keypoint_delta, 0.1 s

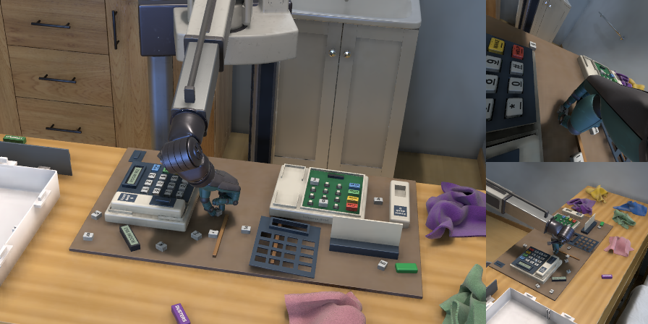R -31 999 1340, 0 100 0, 75 0 66, 0, tips 15 36 121, 16 62 122, 6 35 84, -8 31 75, -17 31 67. Base. Camera 1025, 2 54 84, 100 -3 0

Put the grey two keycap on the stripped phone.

R501491500497500497504500503t501511496i502488497m500498496r500499496l501499496 B500500500
